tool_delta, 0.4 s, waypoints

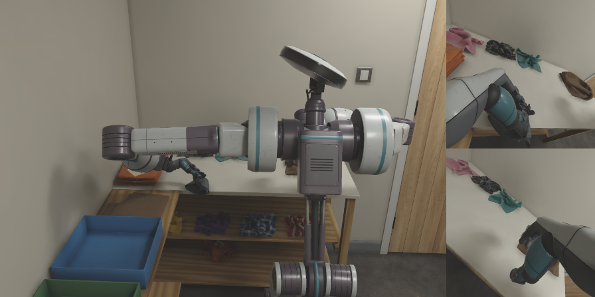R 313 840 1805, 0 100 0, -15 0 99, 70, tips 21 13 153, 30 103 154, 6 104 154. L -125 937 1806, 82 58 -4, 6 -15 -99, 1, tips 21 -35 152, 29 -57 153, 7 -57 152. Base. Camera 1815, 0 41 91, 100 0 0

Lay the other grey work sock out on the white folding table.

R500500500500500500501t500499500i500500500m500500500 L481496499497506497499t503470490i499518491m500507496 B500500500
